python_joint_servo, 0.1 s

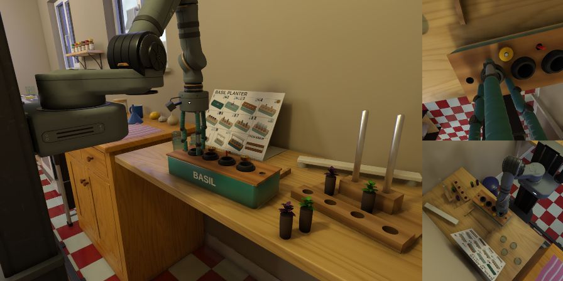R joints 39 -61 33 138 1 11 -18, 421 -3 101, 0 1 -100, 55 -83 -1, 59. Torso joints 881. Base. Camera -111 -639 370, 66 69 -28, 72 -70 -2
arm.servo_j([0.686, -1.056, 0.571, 2.405, 0.013, 0.190, -0.319])
arm.gripper.move(0.059)
torso.move(0.881)
base.move(0.000, 0.000, 0.000)

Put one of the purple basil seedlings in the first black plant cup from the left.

arm.servo_j([0.680, -1.045, 0.530, 2.409, -0.009, 0.232, -0.324])
